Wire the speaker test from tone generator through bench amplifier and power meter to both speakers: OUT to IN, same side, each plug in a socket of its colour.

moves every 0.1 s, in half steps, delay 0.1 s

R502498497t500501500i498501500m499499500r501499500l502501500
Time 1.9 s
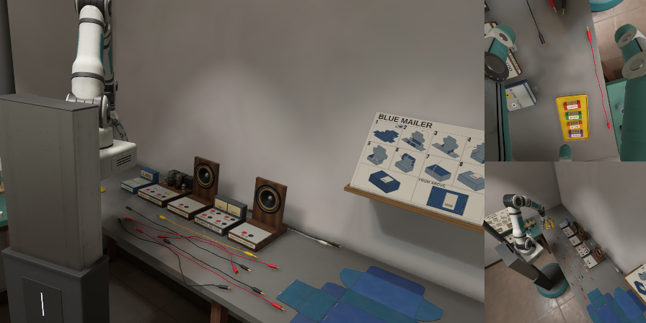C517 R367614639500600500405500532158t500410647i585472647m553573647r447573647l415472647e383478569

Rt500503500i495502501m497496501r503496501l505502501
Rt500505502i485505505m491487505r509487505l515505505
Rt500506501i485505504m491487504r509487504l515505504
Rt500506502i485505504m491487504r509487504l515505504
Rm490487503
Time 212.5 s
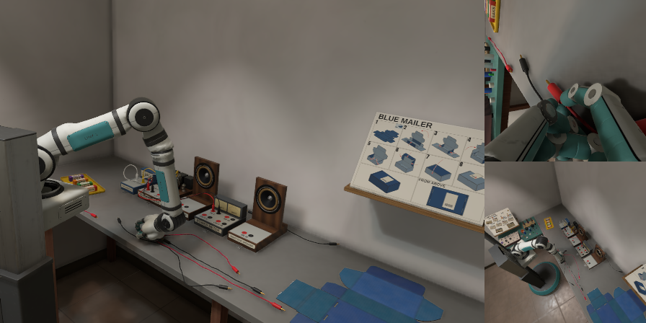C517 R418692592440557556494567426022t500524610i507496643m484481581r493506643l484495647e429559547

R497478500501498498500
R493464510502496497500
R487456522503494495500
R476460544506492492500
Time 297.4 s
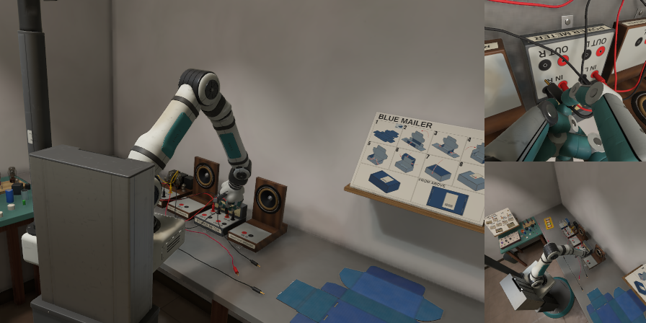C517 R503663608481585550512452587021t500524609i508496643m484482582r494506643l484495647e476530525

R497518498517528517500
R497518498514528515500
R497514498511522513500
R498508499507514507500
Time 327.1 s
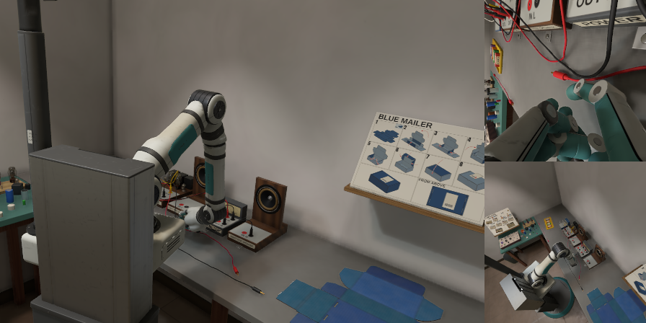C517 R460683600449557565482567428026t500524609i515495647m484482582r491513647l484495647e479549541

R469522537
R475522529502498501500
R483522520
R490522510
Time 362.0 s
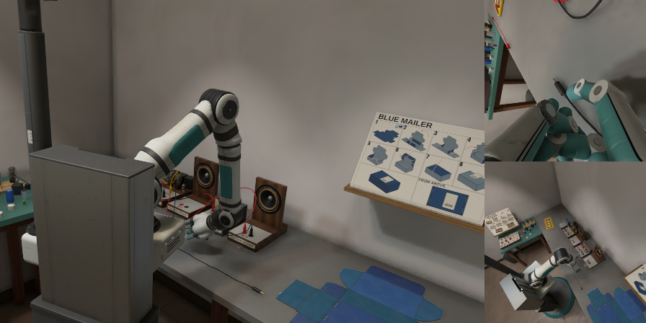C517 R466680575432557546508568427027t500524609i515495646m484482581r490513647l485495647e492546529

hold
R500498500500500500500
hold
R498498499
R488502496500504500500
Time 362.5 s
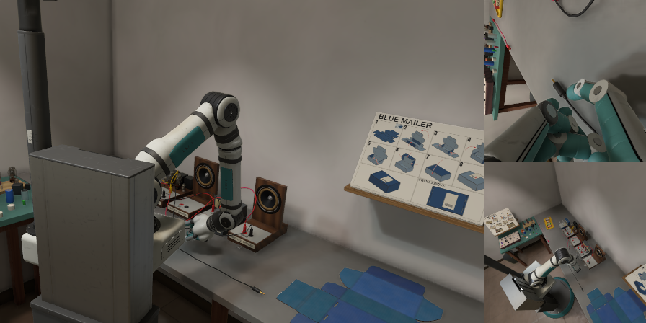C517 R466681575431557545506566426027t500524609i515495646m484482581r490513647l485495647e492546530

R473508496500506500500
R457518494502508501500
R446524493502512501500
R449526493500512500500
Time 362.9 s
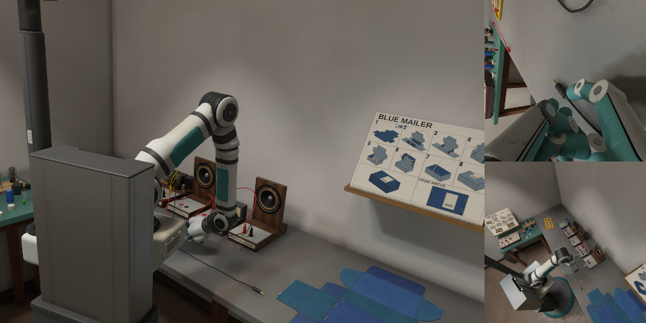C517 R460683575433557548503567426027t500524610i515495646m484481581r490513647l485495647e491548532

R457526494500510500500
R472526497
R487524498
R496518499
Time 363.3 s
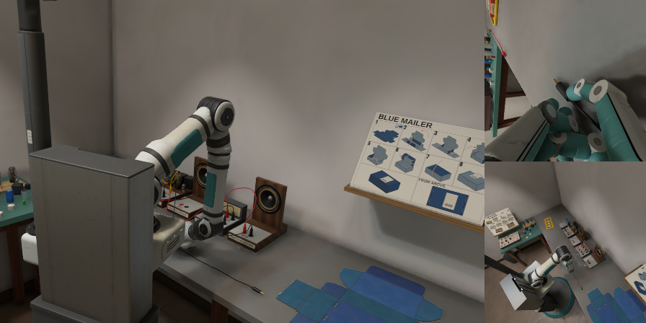C517 R451690574436556552498567426027t500524609i515495646m484482582r490513647l485495647e489554539

R498510499500502500500
R498506499i502501502r502502501
Ri505503503r504505502
Ri508505504r505509502
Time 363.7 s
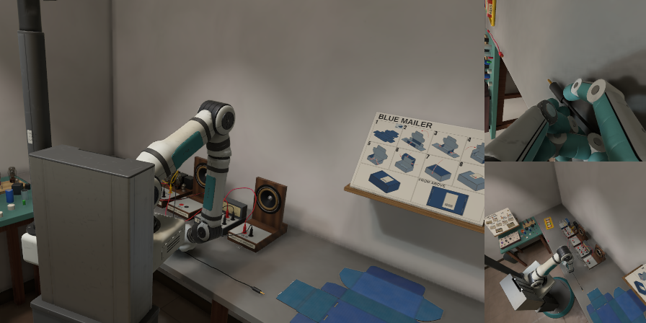C517 R451692574437556553497567426026t500524610i513493645m484481581r489510646l485495647e489555539

Ri511507504r505511503
R500504500i496509499r511499499
Ri489510492r513492492
hold
Ri495507495r507498495
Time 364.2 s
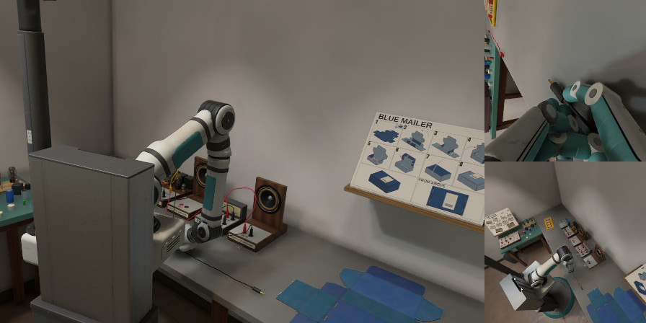C517 R450692574436556553497567426022t500524609i508496644m484482582r494507645l485495647e489555539

Ri498507497r506501497
Ri498507498r506501498
Ri499507499r506501499
hold
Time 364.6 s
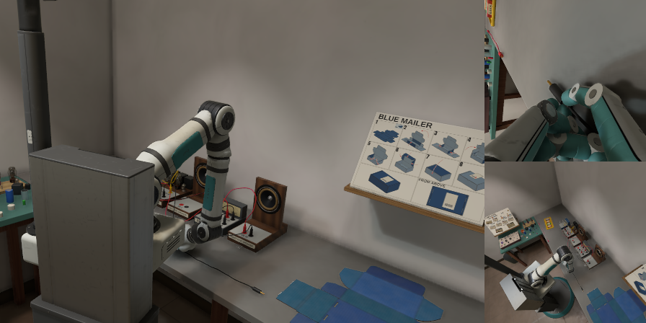C517 R451692574437556553497567426022t500524609i508496644m484482582r493507644l485495647e489555539

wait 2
Ri490504494r507492495
Ri488505491r509490491
hold
Rr509492492
Ri490507492
Rr510493493
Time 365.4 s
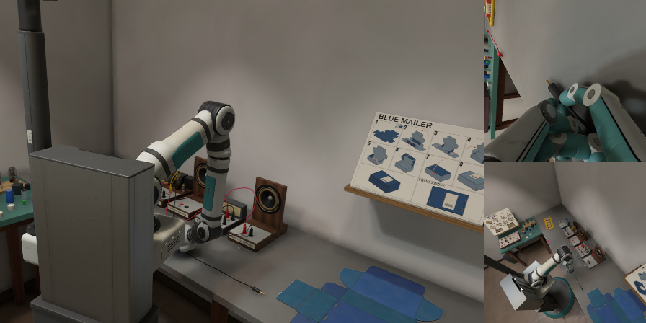C517 R451692574437556553497567425022t500524609i507495643m484482581r493505643l484495647e489555539

hold
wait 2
R498488499501500498500
R499476502504498498500
R493462510504494498500
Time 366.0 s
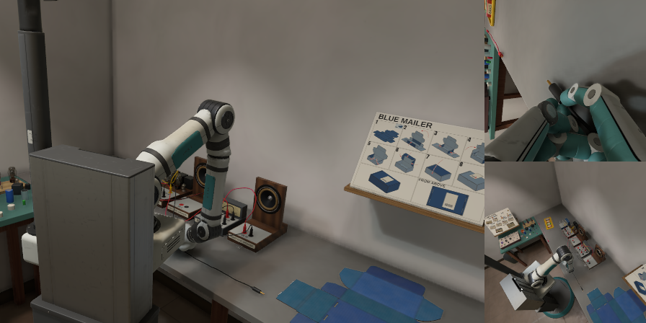C517 R450691575437557553498567426022t500524609i507495643m484482582r493506644l484495647e489554539

R485454524505490496500
R473458547505484493500
R464468570505478493500
R458476583506474492500
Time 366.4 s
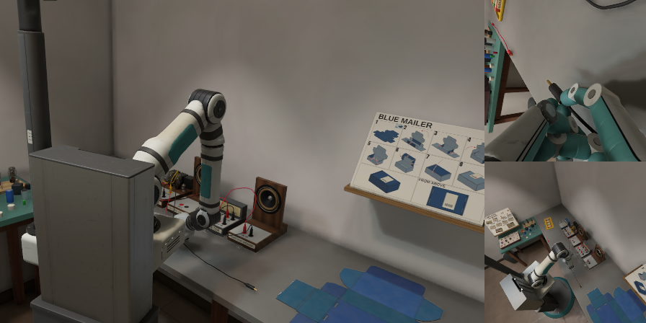C517 R445682585433557547509570429022t500524610i507495643m484481581r493506644l484495647e478546540

R456480586506474492500
R453480587504474491500
R453482587505474489500
R454482588507476487500
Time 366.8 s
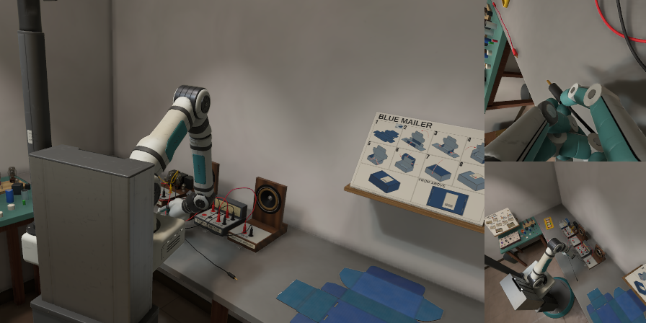C517 R435678604429561536529571435022t500524609i507495643m484482582r493506644l484495647e466545545

R456480586505478486500
R454480585505480486500
R453480587505480486500
R453480587505482486500
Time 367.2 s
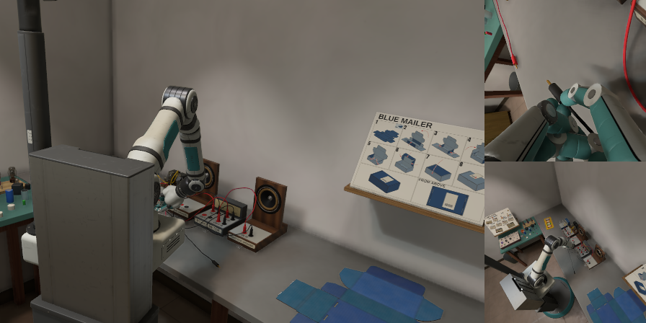C517 R424675623431568526546568443022t500524610i507496643m484481581r493506644l484495647e456548550

R456480586504484483500
R463476582504484481500
R475470576502484477500
R496466556498488472500
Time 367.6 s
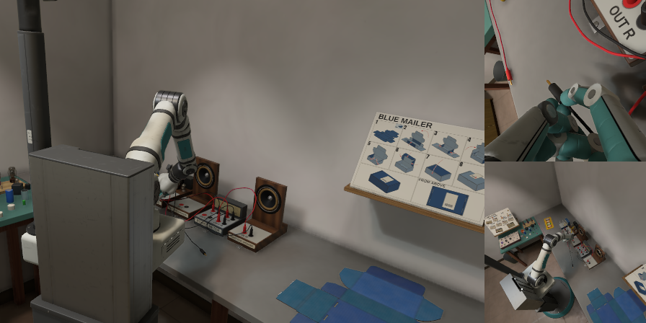C517 R417670641439577519562561452022t500524609i507496643m484482582r493506644l484495647e448553554

R519462536494492467500
R537458517491496464500
R548460505490500463500
R554464497488502462500
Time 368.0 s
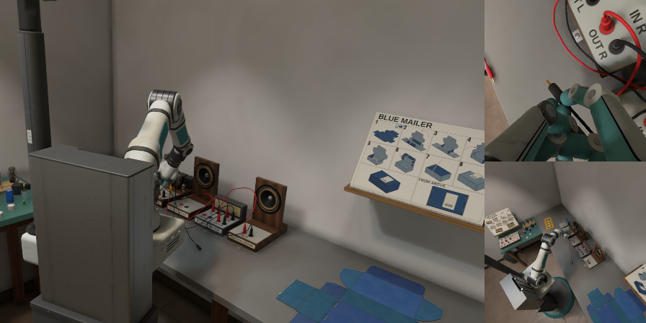C517 R422664646457589512576543451022t500524609i507496643m484482581r493506644l484495647e445552554

R555464495489502460500
R553464494491504461500
R552466493492506463500
R552466493494506461500
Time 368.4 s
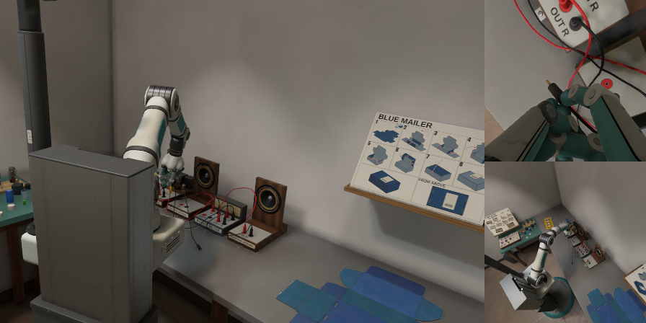C517 R436656646487599505583514446022t500524609i507496643m484482582r493506644l484495647e443547551

R549468493494506461500
R547474492495506462500
R545484493498506462500
R538498495498504462500
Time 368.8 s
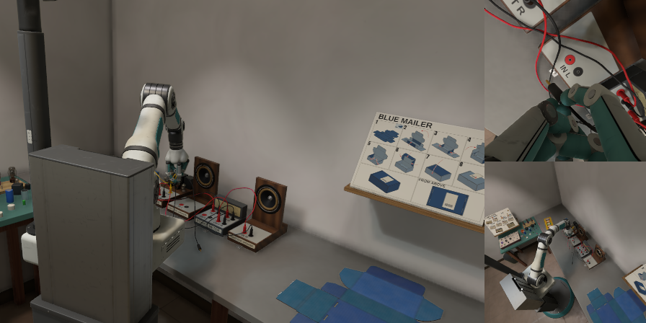C517 R446651645512599503582491443022t500524609i507496643m484482581r493506644l484495647e440546550

R531514495496504460500
R522532496497502459500
R512548497499500460500
R507558497501498461500
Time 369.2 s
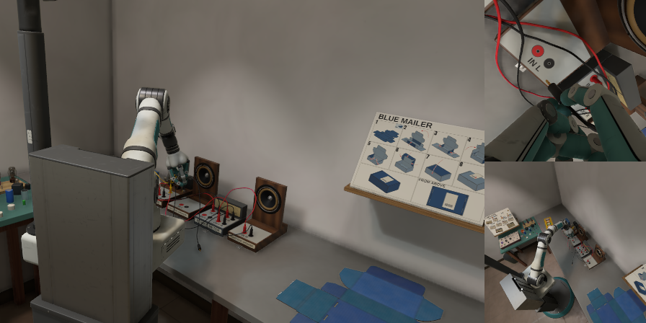C517 R453655645540591500574467441022t500524609i507495643m484482581r493506644l484495647e436550553

R507560497501498464500
R504548498501498471500
R504532498501498481500
R502514497501498491500
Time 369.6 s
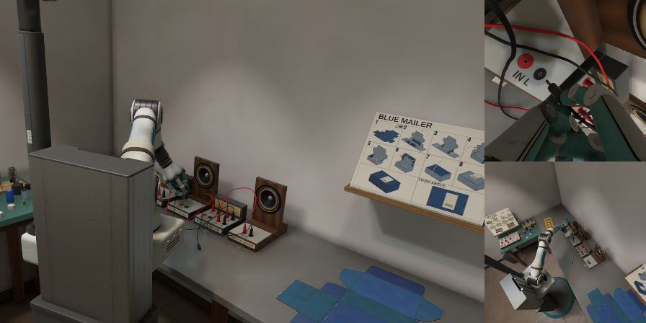C517 R454667645562579501565450442022t500524609i507495643m484482582r493506644l484495647e429563559

hold
hold
R500498497500500500500
hold
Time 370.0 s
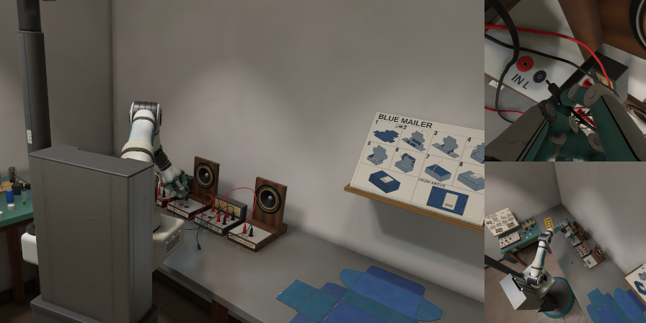C517 R454667645563578502564450442022t500524610i507495643m484481581r493506644l484495647e429563559

R501504498500500503500
R500512497500500507500
R501516496499500509500
R503512495
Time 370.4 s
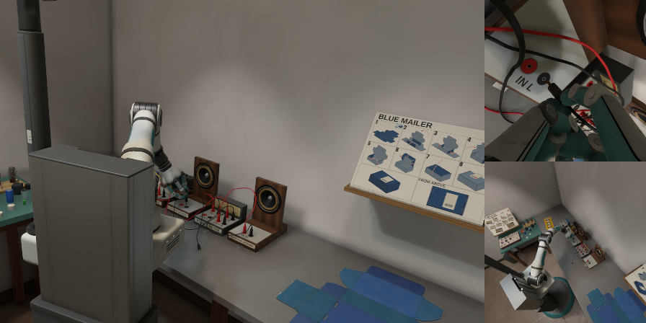C517 R454669645560580502566452442022t500524609i507495643m484482582r493506644l484495647e429564559

R507508493
R509506491
R505504493
R500504497
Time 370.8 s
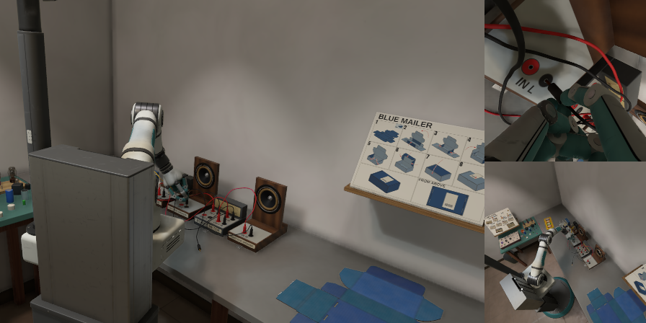C517 R455672644559581502567452443022t500524610i507496643m484481581r493506644l484495647e430564559

hold
hold
hold
hold
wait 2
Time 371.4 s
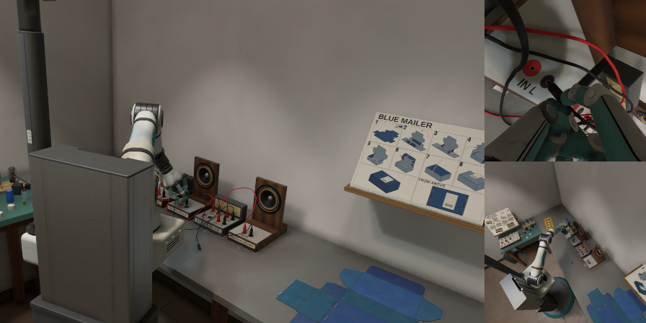C517 R455672644559581502567452443022t500524609i507496643m484482581r493506644l484495647e430565559

R502498497
hold
hold
hold
R501500498
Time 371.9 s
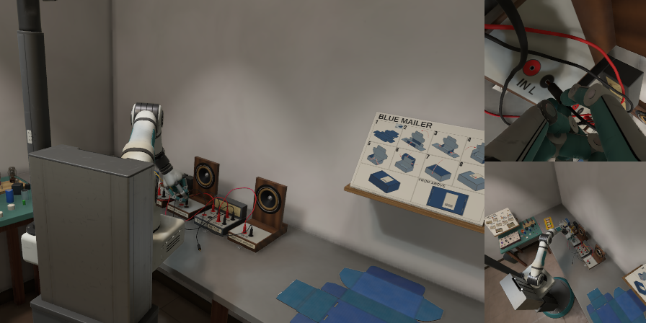C517 R455672644559581502567452443022t500524609i507496643m484482581r493506644l484495647e430564559

R501504498
R500510497
R498514496
R497516498
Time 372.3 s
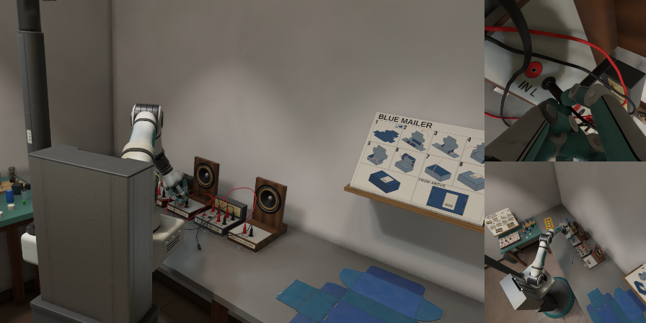C517 R455674644559581501566452443022t500524609i507496643m484482582r494506644l484495647e430565560

R497516498
R498520496
R498522496
R497522498
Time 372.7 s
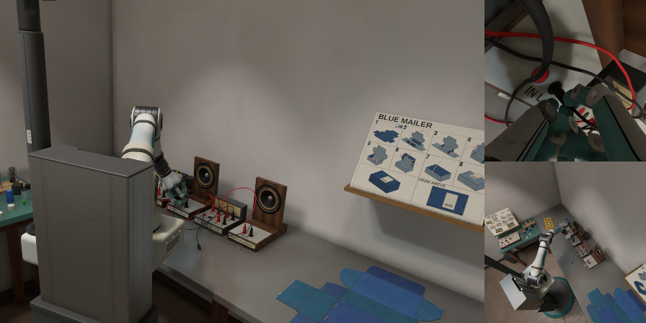C517 R454676645559580502566452442023t500524610i509499644m484481581r496509644l485495647e429568560

R498526496i487502492r506488492
R501528496i486501492r506487492
R501528496
R503528495
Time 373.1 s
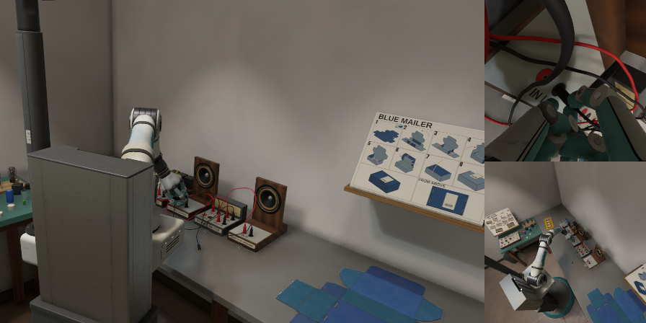C517 R453677645560580502566452442025t500524609i512503643m484482582r498513644l485495647e428569561

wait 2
R506522495
R508518496
R511510495
R513502495
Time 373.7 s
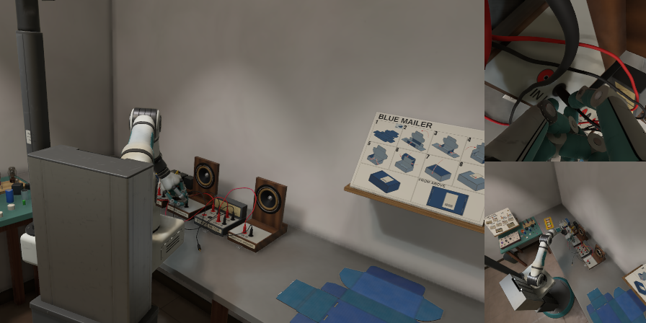C517 R453677645560580502566452442025t500524610i512503643m484481581r498514644l485495647e428569561

R513498495
R511494495
R507494497i488504492r508490493
R504494498i489506493r509492494
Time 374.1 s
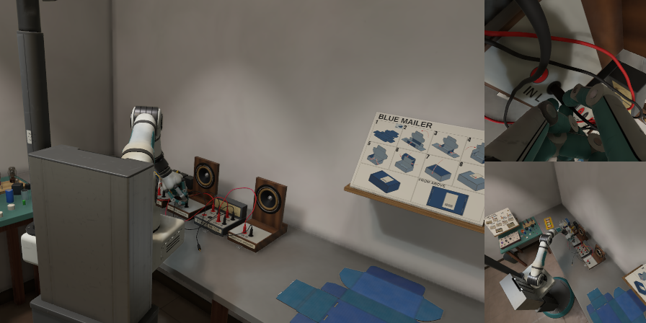C517 R454676645559580502566452443022t500524609i508496643m484482582r494507643l485495647e429567560

Ri490507493
R502496497r510493493
hold
hold
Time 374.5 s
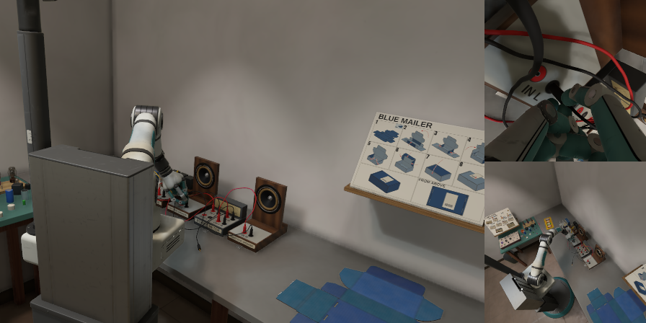C517 R455676644559581502567452443022t500524610i508496644m484481581r494507644l485495647e429567560

Ri506498500r496505500
hold
Ri506498500r496505500
Ri506498500r496505500
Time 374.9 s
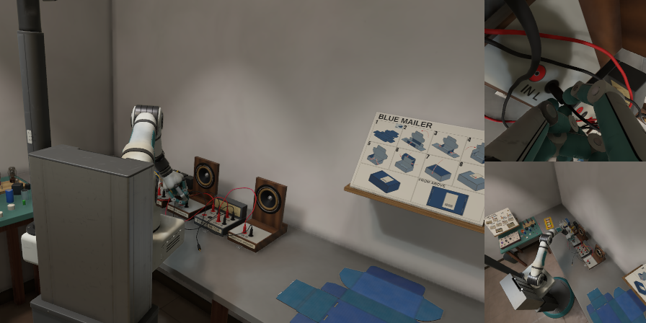C517 R455675644559581502566452443025t500524609i512495643m484482582r491511644l485495647e430567560

Ri505499502r498504502
Ri502500503r500502503
Ri499502502r501500502
Ri499501502
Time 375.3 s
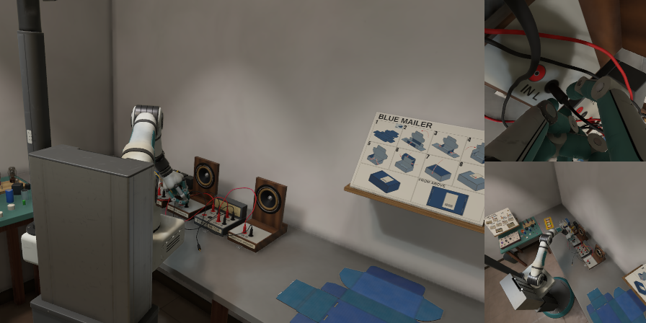C517 R455675644559581502566452443028t500524610i516494645m484481581r489514646l485495647e430567560

Rr501499501
Ri500500501
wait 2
R492494497
R483488496497498500500
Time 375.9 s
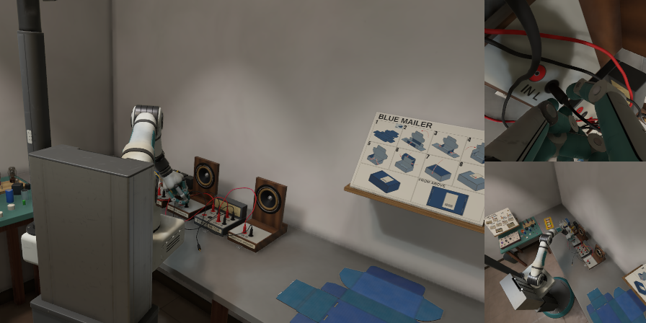C517 R454675644559581502567452443027t500524609i515495647m484482582r490513647l485495647e429566560

R474480489493492503500
R468474482489486505500
R471472475483480507500
R477474467477476508500
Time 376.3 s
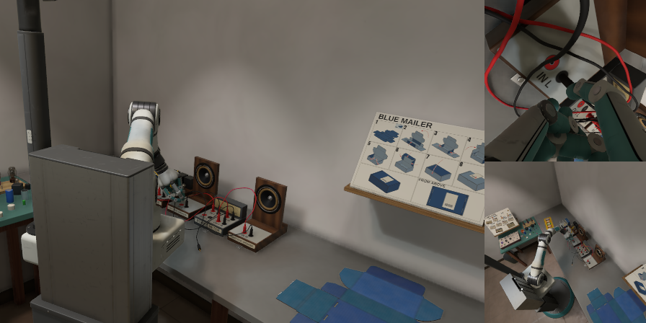C517 R448671642557582501572450451027t500524610i515495647m484481581r490513647l485495647e427563558

R482478463476474510500
R485478462476474510500
R490478463476472510500
R490480463474472509500
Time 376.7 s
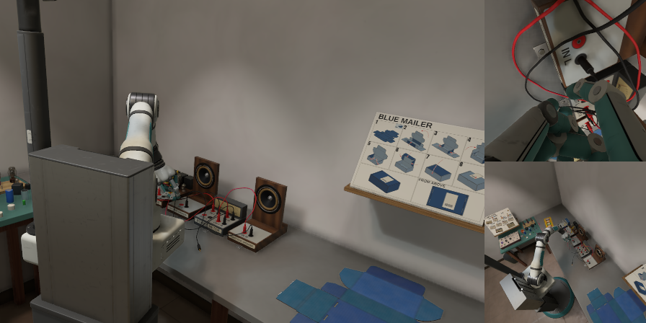C517 R444667634552585497583449476027t500524609i515495647m484482582r490513647l485495647e427555555

R491482461474474509500
R492482463476474510500
R497484463476472510500
R498486462476472510500
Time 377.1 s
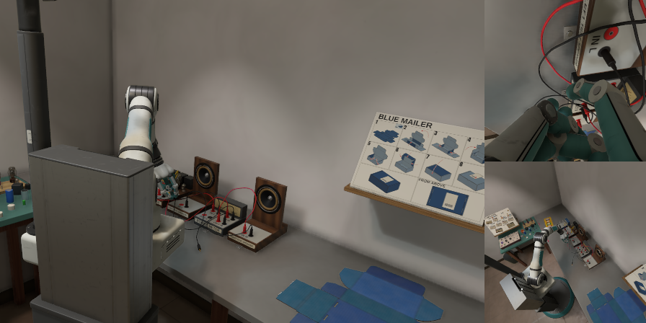C517 R442663626547588490588454507027t500524610i515495647m484481581r490513647l485495647e428548550

R501486461476472510500
R504488461474474509500
R507490463474474509500
R508492461476472510500
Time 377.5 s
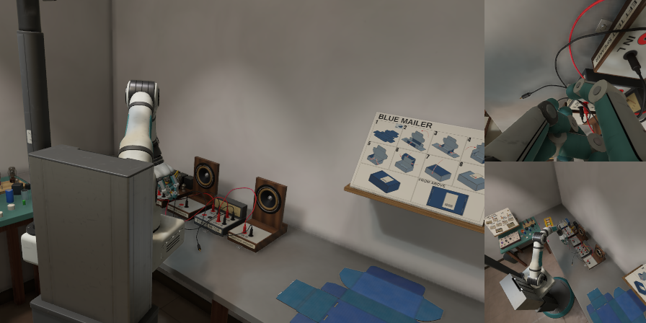C517 R442661618544588484588462530027t500524609i515495647m484482582r490513647l485495647e429545548

R511492461476472510500
R511492461474474509500
R512494462474474509500
R514496460476472510500
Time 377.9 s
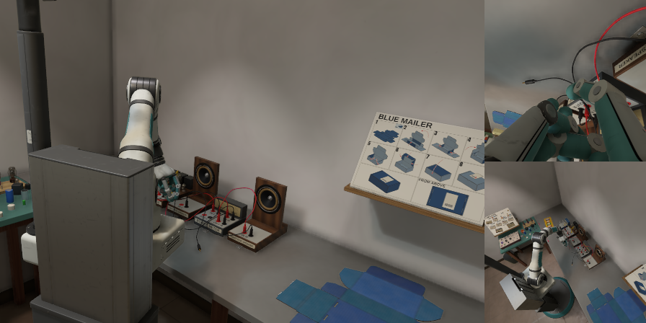C517 R444660610542588476581476553027t500524609i515495647m484482581r490513647l485495647e430542546

R516496460476472510500
R518498461477472508500
R520500462477472508500
R517500463474474509500
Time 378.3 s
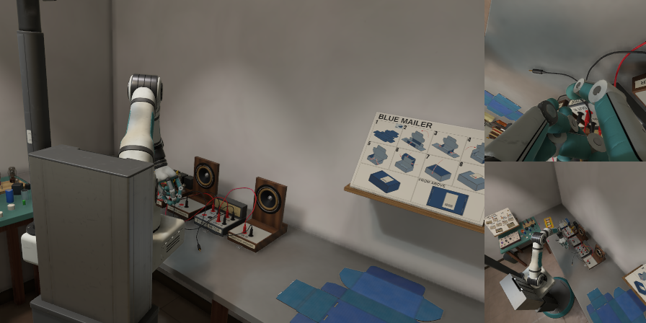C517 R448660601542585469566494575027t500524609i515495647m484482582r490513647l485495647e432539544

R518502464474474509500
R517506466476472510500
R518508468476472510500
R518510468474472509500
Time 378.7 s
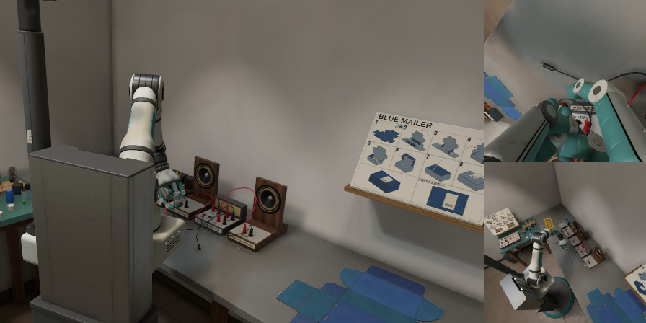C517 R451661595543582463551512585027t500524609i515495647m484482581r490513647l485495647e433539544

R518512471475472507500
R519516474477472508500
R516520477476474510500
R517526480476474510500
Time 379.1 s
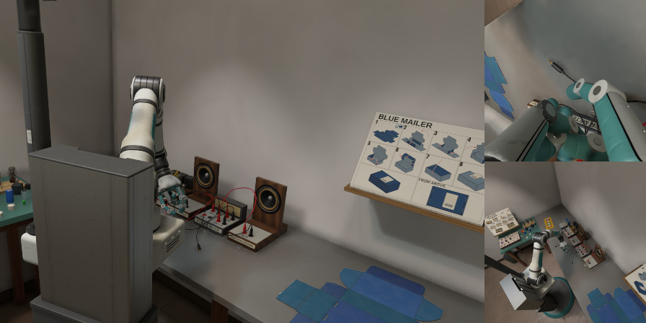C517 R455664589546578457532531590027t500524609i515495647m484482581r490513647l485495647e433541546

R517530483477472508500
R518532486477472508500
R517532487477474508500
R515530489477476508500
